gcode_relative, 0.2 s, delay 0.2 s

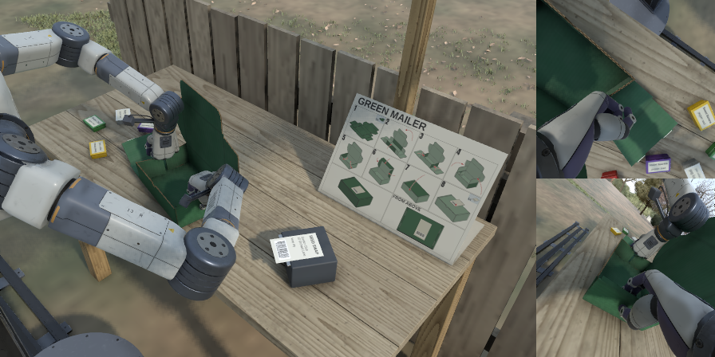R 472 -66 52, 1 22 -98, 7 97 22, 8, tips 15 39 121, 25 61 125, 6 62 124, -10 42 57, -22 41 53. L 487 232 65, 12 84 -53, 21 50 84, 0, tips 35 -65 102, 21 -42 63, 6 -40 63, -10 -38 59, -22 -38 54. Base. Camera 28 -958 956, 46 61 -64, 80 -61 -1

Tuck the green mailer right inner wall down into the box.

T1 G91 G1 X0.5 Y-0.6 Z-0.7 A2.4 B-0.4 C0.0 S0.0
